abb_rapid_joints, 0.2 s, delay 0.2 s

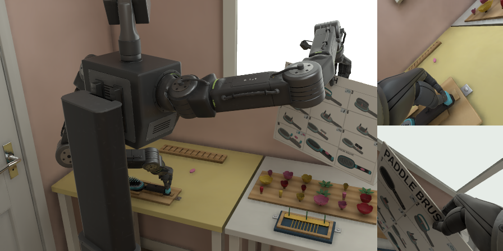R joints 121 70 -106 92 87 -68 23, 558 -403 1328, 0 0 -100, 100 0 0, 0, tips 12 30 105, 16 42 105, 4 41 103, -11 38 102, -23 41 92. L joints -28 14 -32 112 -38 -62 65, 281 124 851, 1 0 -100, -94 -33 -1, 0, tips 13 -34 104, 14 -44 105, 5 -36 62, -8 -34 55, -18 -33 50. Torso joints 915. Base. Camera -708 -958 1758, 66 64 -40, 68 -73 -4
T_ROB_R: MoveAbsJ [120.8,70.4,-105.9,92.2,86.6,-68.2,22.7], vmax, fine, tool0;
T_ROB_R: g_MoveTo 0.0;
T_ROB_R: Set_thumb [12.1,30.2,104.6];
T_ROB_R: Set_index [16.1,41.9,105.3];
T_ROB_R: Set_middle [3.7,41.2,102.6];
T_ROB_R: Set_ring [-10.9,37.9,101.9];
T_ROB_R: Set_little [-23.4,41.3,91.6];
T_ROB_L: MoveAbsJ [-28.0,13.9,-31.7,112.4,-37.7,-61.8,65.5], vmax, fine, tool0;
T_ROB_L: g_MoveTo 0.0;
T_ROB_L: Set_thumb [13.1,-34.2,104.1];
T_ROB_L: Set_index [14.4,-43.7,104.8];
T_ROB_L: Set_middle [5.4,-36.1,62.4];
T_ROB_L: Set_ring [-8.4,-33.7,55.5];
T_ROB_L: Set_little [-18.0,-32.7,50.0];
Set_torso [915.4];
Set_base [0.0,0.0,0.0];

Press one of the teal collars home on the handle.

T_ROB_R: MoveAbsJ [120.8,69.9,-105.8,91.8,86.6,-68.3,22.8], vmax, fine, tool0;
T_ROB_R: Set_thumb [12.0,45.3,98.5];
T_ROB_R: Set_index [16.3,32.2,101.7];
T_ROB_R: Set_middle [3.8,39.8,101.8];
T_ROB_R: Set_ring [-10.3,35.4,100.9];
T_ROB_R: Set_little [-23.3,41.2,91.5];
T_ROB_L: MoveAbsJ [-27.4,13.7,-31.4,109.6,-37.9,-60.1,66.5], vmax, fine, tool0;
T_ROB_L: Set_thumb [12.2,-31.1,105.0];
T_ROB_L: Set_index [13.2,-48.6,105.8];
T_ROB_L: Set_middle [5.4,-36.2,62.7];
T_ROB_L: Set_ring [-8.5,-33.6,55.7];
T_ROB_L: Set_little [-17.6,-32.7,50.2];
Set_torso [914.5];
Set_base [0.1,0.2,0.0];
